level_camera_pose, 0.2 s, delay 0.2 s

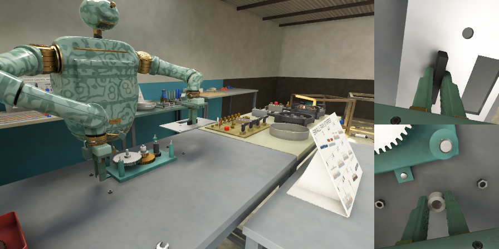R -297 363 644, 0 100 0, 72 0 -69, 22. L 30 256 1003, 0 100 0, -72 0 69, 11. Base. Camera 399, 0 26 96, 100 -1 0
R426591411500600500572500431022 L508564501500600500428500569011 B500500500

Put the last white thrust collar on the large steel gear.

R432569424500600500572500431014 L507564501500600500428500569000
